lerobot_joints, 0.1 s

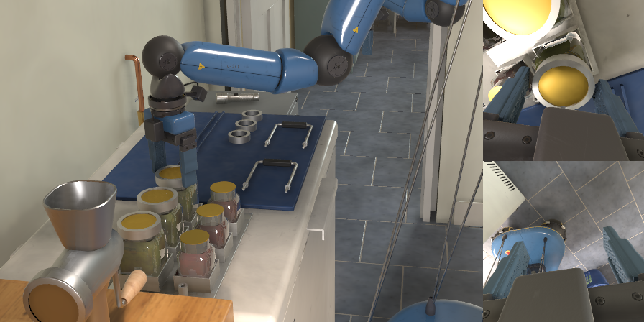R joints 18 15 88 0 -103 -18, 506 -351 85, 0 0 -100, 0 -100 0, 94. L joints 57 22 84 0 -105 24, 343 622 115, 0 0 -100, 99 -16 0, 81. Torso joints 799. Base. Camera -558 1522 677, 58 -71 -40, -79 -62 -5
{"right_j1.pos": 17.7, "right_j2.pos": 15.0, "right_j3.pos": 88.1, "right_j4.pos": 0.0, "right_j5.pos": -103.2, "right_j6.pos": -17.7, "right_grip.pos": 100, "left_j1.pos": 57.0, "left_j2.pos": 21.6, "left_j3.pos": 83.8, "left_j4.pos": -0.2, "left_j5.pos": -105.4, "left_j6.pos": 23.7, "left_grip.pos": 86, "t1.pos": 799.3, "forward.pos": 0.0, "left.pos": 0.0, "turn_left.pos": 0.0}

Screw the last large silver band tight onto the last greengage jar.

{"right_j1.pos": 17.7, "right_j2.pos": 15.0, "right_j3.pos": 88.1, "right_j4.pos": 0.0, "right_j5.pos": -103.2, "right_j6.pos": -17.7, "right_grip.pos": 100, "left_j1.pos": 57.0, "left_j2.pos": 21.6, "left_j3.pos": 83.8, "left_j4.pos": -0.2, "left_j5.pos": -105.4, "left_j6.pos": 42.6, "left_grip.pos": 86, "t1.pos": 799.3, "forward.pos": -0.1, "left.pos": 0.1, "turn_left.pos": 0.0}
